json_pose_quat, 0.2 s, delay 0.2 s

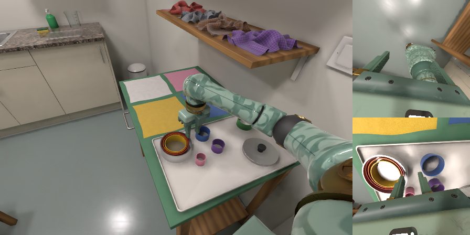R 478 -344 893, 0 1 -100, -1 -100 -1, 35. L 320 217 914, 1 -1 -100, 0 -100 1, 110. Base. Head -33 42. Camera 137 -46 1377, 62 -40 -67, -54 -84 0
{"right": {"position": [0.478, -0.344, 0.893], "rotation": [0.003, -1.000, 0.005, 0.002], "gripper": 0.035}, "left": {"position": [0.320, 0.217, 0.914], "rotation": [0.005, 1.000, -0.001, 0.003], "gripper": 0.110}, "base": [0.000, 0.000, 0.000], "head": [-0.575, 0.734]}

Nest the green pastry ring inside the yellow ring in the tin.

{"right": {"position": [0.463, -0.436, 0.890], "rotation": [0.001, -1.000, 0.006, 0.004], "gripper": 0.031}, "left": {"position": [0.321, 0.218, 0.914]}}
